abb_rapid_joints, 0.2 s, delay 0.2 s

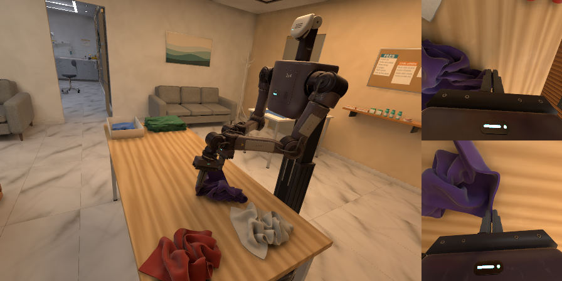R joints 2 2 -40 96 20 -88 -1, 417 -10 890, 14 4 -99, 34 -94 1, 3. L joints 17 -2 -19 78 26 -80 89, 574 135 902, 25 5 -97, 96 10 26, 3. Torso joints 879. Base. Camera 829 886 1423, -33 -87 -36, -94 31 11
T_ROB_R: MoveAbsJ [1.6,2.4,-39.6,96.1,20.2,-87.7,-0.6], vmax, fine, tool0;
T_ROB_R: g_MoveTo 2.7;
T_ROB_L: MoveAbsJ [16.5,-2.2,-19.1,77.8,26.5,-80.1,88.6], vmax, fine, tool0;
T_ROB_L: g_MoveTo 2.7;
Set_torso [879.3];
Set_base [0.0,0.0,0.0];

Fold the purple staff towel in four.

T_ROB_R: MoveAbsJ [2.9,7.2,-38.8,105.6,13.5,-92.6,-9.2], vmax, fine, tool0;
T_ROB_R: g_MoveTo 0.0;
T_ROB_L: MoveAbsJ [17.5,1.2,-23.7,85.6,28.6,-86.3,88.1], vmax, fine, tool0;
T_ROB_L: g_MoveTo 0.3;
Set_base [0.0,-0.2,0.0];
